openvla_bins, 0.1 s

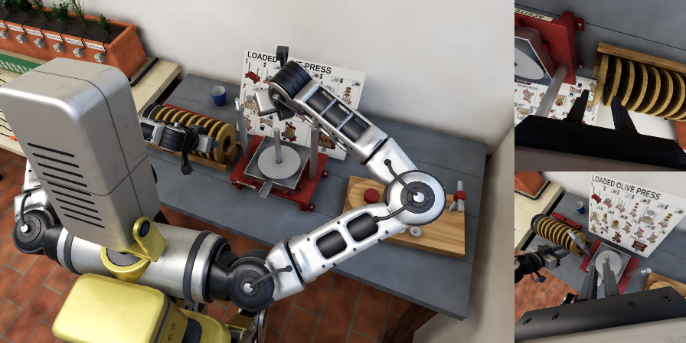R 45 -154 852, -8 3 100, 96 -27 9, 12. L -151 -93 1116, 34 -4 94, -91 -29 31, 40. Base. Camera 999, -9 -58 -81

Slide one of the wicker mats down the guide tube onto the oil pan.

128 130 130 128 129 129 120 128 128 128 128 128 128 52 128 128 128
